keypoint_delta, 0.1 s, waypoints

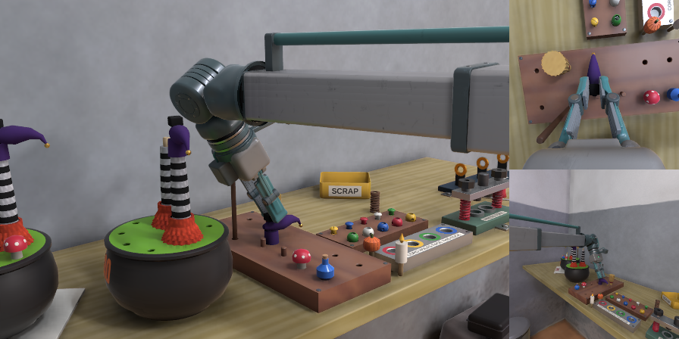R 20 287 878, 41 87 28, 56 0 -83, 15. Camera 1152, -1 24 97, 100 3 0

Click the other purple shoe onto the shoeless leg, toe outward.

R501487499506500489490500515
